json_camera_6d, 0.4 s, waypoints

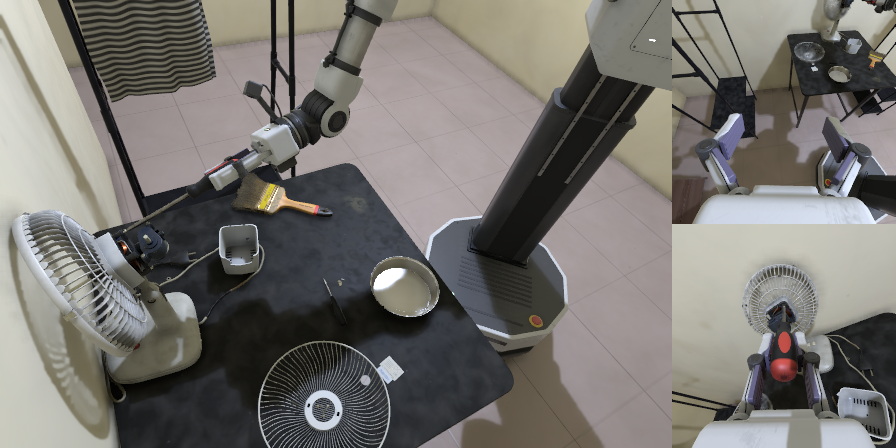R -190 -76 667, -79 55 -28, -48 -26 84, 25. L 807 53 501, -86 49 15, -31 -74 60, 96. Camera 1533, 10 -63 -77
{"right": {"position": [-0.190, -0.076, 0.667], "rotation": [-0.387, -0.794, -0.470, -0.482, -0.261, 0.837], "gripper": 0.025}, "left": {"position": [0.807, 0.053, 0.501], "rotation": [-0.405, -0.466, -0.786, -0.310, -0.739, 0.598], "gripper": 0.096}}

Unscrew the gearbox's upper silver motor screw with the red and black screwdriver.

{"right": {"position": [-0.185, -0.079, 0.668], "rotation": [-0.574, -0.819, 0.002, -0.232, 0.166, 0.958], "gripper": 0.001}, "left": {"position": [0.806, 0.053, 0.501], "rotation": [-0.405, -0.467, -0.786, -0.310, -0.739, 0.598], "gripper": 0.096}}
